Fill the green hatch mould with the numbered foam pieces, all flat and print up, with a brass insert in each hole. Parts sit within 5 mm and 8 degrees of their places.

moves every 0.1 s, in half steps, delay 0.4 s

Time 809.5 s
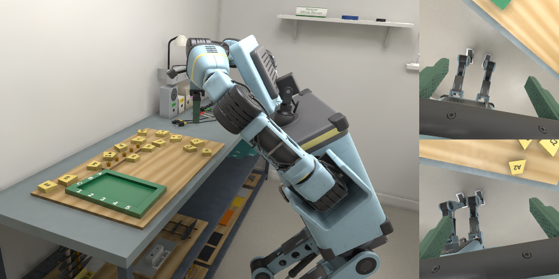C522 R510599593500600500495500600110e564561645 L494589524500600501495499600110e521562456

hold
R500494500 L500494500e490508501
R503480500e497486503 L503478500e479514507
R503462500e497474503 L503462500e476508512
R500452500e499464501 L501452501499500501500e484494515
R500450500e499458499 L500450500e495474513
R500454500e500458500 L500456500500500500500e504464504
R499468499e500462500 L497470500e504464499
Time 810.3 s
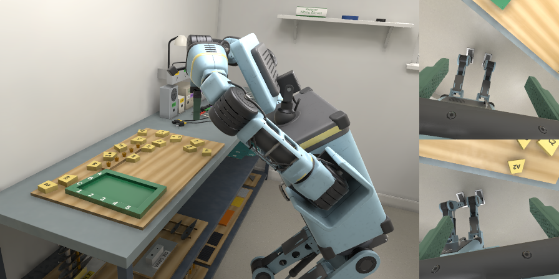C522 R510596593500600500495500600110e564560645 L494586524500600501495499600110e518563457

R497488500e497478503 Le500482497
R497500500
hold
hold
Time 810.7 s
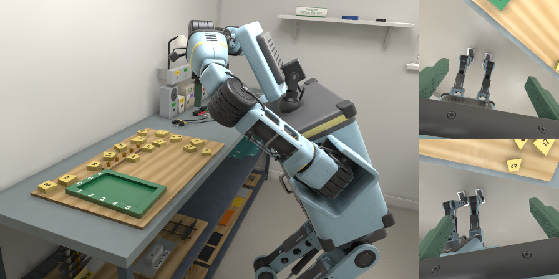C522 R510585593500600500495500600110e564551645 L494575524499600501495499600110e517558460

hold
hold
B500500504
B500499514
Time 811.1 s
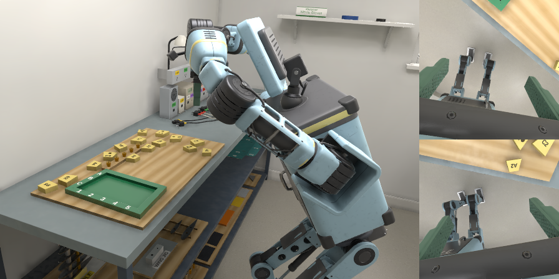C522 R510585593500600500495500600110e563548645 L493575524500600501495499600110e517556459

B501499526
B502499537
B502498547
B502498556
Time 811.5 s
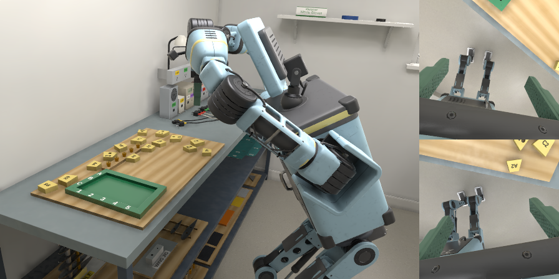C522 R509585592500600500494500600110e563548645 L494575523499600501495499600110e517556459

B502498564
R500500500 L500500500 B502498570
B502497574
B503497578
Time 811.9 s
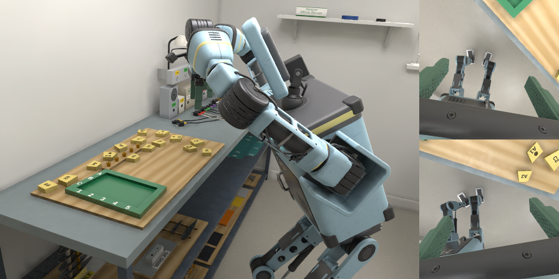C522 R500585581500600500482500598110e549548640 L493575511499600501482499598110e523556451

B503497579
B503497578
B503497575
B502498570
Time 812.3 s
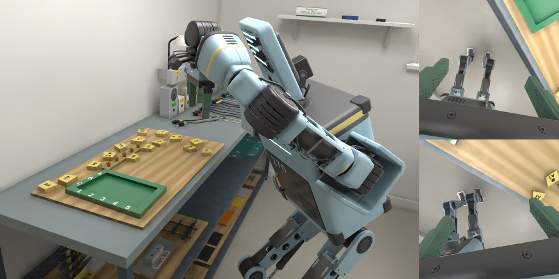C522 R489585559500600500461500592110e525548628 L497575489499600500462499592110e538556437

B502498563
B502498556
B502498548
B501498539
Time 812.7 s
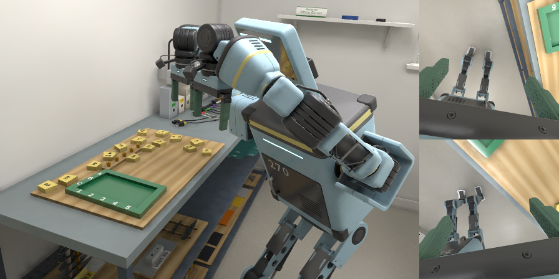C522 R481585533500600500441500581110e500548608 L505575467499600500441499581110e558556426

B501499527
B501500515
hold
hold
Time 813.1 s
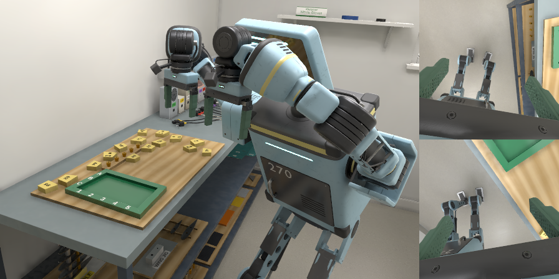C522 R480585514500600500429500570110e486548590 L515575453499600500429499571110e574556421

hold
hold
hold
hold
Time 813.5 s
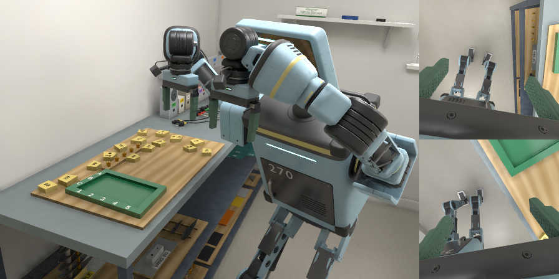C522 R480585509500600500426500567110e482548584 L517575449499600500426499568110e580556420

hold
R499502501
R497504500499500499500
R494508500497500497500
R490512501496500496500e483524505
R489514503494500494500e476532506
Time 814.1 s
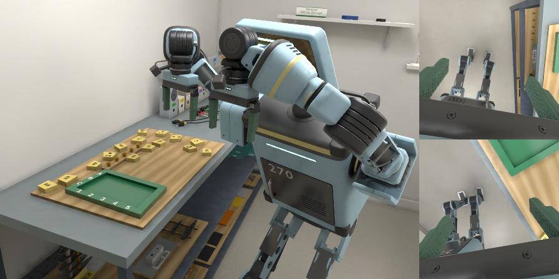C522 R480585510500600500426500567110e482548584 L517575449499600500426499568110e579556420

R484518504494500494500e476536509
R483522505493502493500e476542512
R481526507493504490500e474550514
R477530508490504490500e474556516
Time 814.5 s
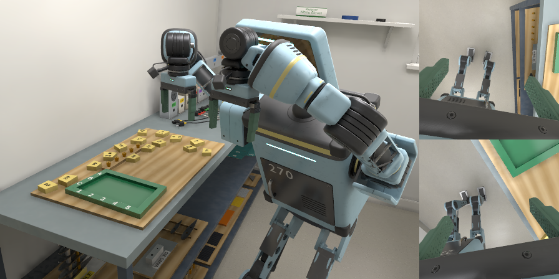C522 R479587510503600497426504567110e480551585 L517575449499600500426499568110e579556420

R474534511490506490500e475562521
R473538515489508488500e480568525
R473542518489510488500e485572528
R471544522489512488500e491578534
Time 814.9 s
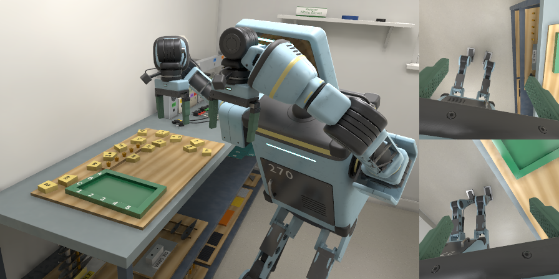C522 R476591511508599493427510568110e474560587 L517575449499600500426499568110e579556420

R468548528489514488500e496580534
R467552535489518488500e505586540
R468556542489522488500
R471558547490524487500
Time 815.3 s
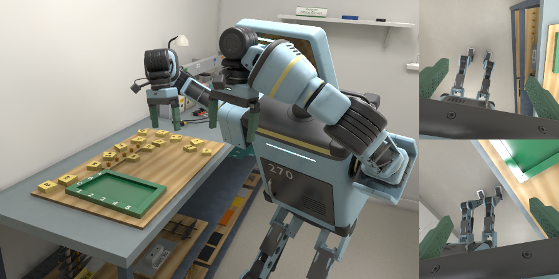C522 R469600514516597483434523571110e470575593 L517575449499600500426499568110e579556420

R472560554492526488500e533582546
R473562562496530490500e545574553
R477564572497534491500e555568549
R481566582499536490500e567566553
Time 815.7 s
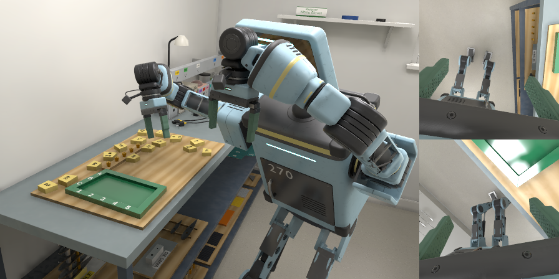C522 R462612522522593472448536578110e471593601 L517575449499600500426499568110e579556420

R487562587500538492500e575554553
R493564595504540493500e582548549
R500558602509540495500e588538546
R509552605510538496500e590522542
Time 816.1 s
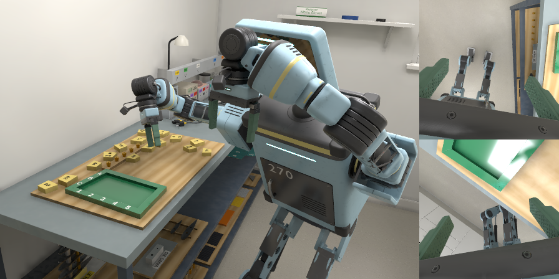C522 R457624535522591465467541585110e480610612 L517575449499600500426499568110e579556420

R516548609511540495500e597516541
R523538611514540495500e597508535
R530532612516538496500e593496528
R536526610518536496500e596492525
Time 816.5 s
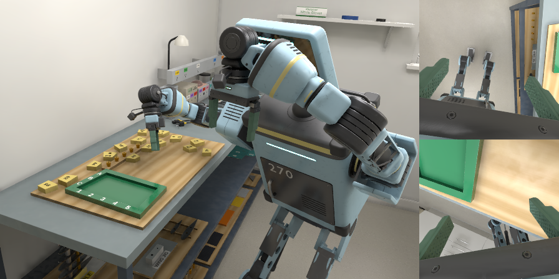C522 R456639558514591461499539592110e498621623 L517575449499600500426499568110e580556420

R540518606520536498500e589486518
R541510601520534498500e585482513
R544502596520532498500e578476509
R545498587520528498500e575474506
